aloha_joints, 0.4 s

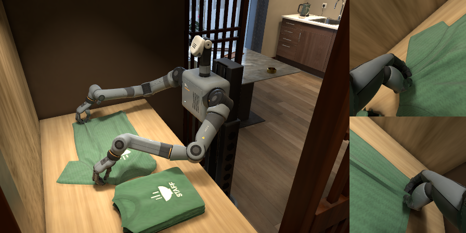R joints 34 49 -17 75 47 -63 12, 699 -427 16, 1 0 -100, 100 -2 1, 4, tips 18 41 120, 25 60 123, 6 64 123, -14 62 121. L joints 44 33 -36 82 29 -71 39, 716 171 16, 0 -1 -100, -100 2 0, 4, tips 18 -41 120, 25 -61 123, 6 -64 123, -14 -62 121. Torso joints 645. Base. Camera 839 1205 935, -38 -77 -50, -89 45 -1
[0.774, 0.573, -0.631, 1.435, 0.511, -1.232, 0.680, 0.05, 0.018, -0.041, 0.120, 0.025, -0.061, 0.123, 0.006, -0.064, 0.123, -0.014, -0.062, 0.121, 0.598, 0.850, -0.299, 1.312, 0.812, -1.107, 0.210, 0.04, 0.018, 0.041, 0.120, 0.025, 0.060, 0.123, 0.006, 0.064, 0.123, -0.014, 0.062, 0.121, 0.645, 0.000, 0.000, 0.000]

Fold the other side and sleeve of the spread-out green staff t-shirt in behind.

[0.772, 0.574, -0.632, 1.435, 0.513, -1.233, 0.680, 0.00, 0.019, -0.051, 0.116, 0.024, -0.053, 0.121, 0.006, -0.059, 0.122, -0.014, -0.059, 0.121, 0.591, 0.852, -0.297, 1.319, 0.811, -1.108, 0.212, 0.00, 0.019, 0.053, 0.115, 0.024, 0.051, 0.120, 0.006, 0.059, 0.122, -0.014, 0.060, 0.121, 0.645, 0.000, 0.000, 0.000]
